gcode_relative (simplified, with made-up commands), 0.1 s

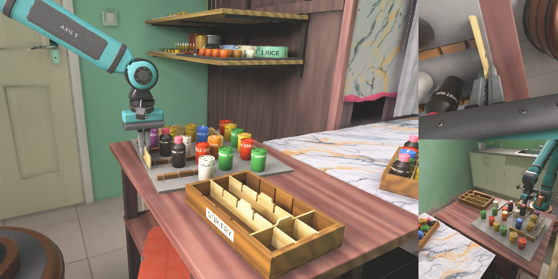R 554 -59 38, 0 0 -100, -100 8 0, 3. Camera 332 -891 347, 44 84 -31, 89 -46 2

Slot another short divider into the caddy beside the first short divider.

G91 G1 X-0.5 Y-0.2 Z6.0 A0.0 B0.0 C0.0 S0.0
